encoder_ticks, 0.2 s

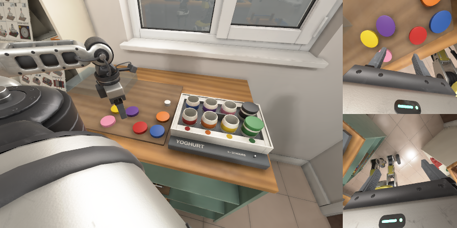R joints 150 70 -120 123 -60 102 -129, 310 -290 285, 0 0 -100, 0 -100 0, 110. L joints 83 117 -89 129 -91 84 -2, 218 456 100, 0 0 -100, -24 -97 0, 70. Torso joints 392. Base. Head 46 45. Camera 97 58 447, 49 50 -71, 72 -70 0
3750,2840,677,3442,1366,3209,577,110,2997,3379,1030,3514,1014,3001,2026,70,392,0,0,2048,2568,2564

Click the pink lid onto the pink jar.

3751,2839,678,3440,1368,3211,577,110,2990,3454,1006,3465,1013,2975,1901,70,390,0,0,2048,2568,2564
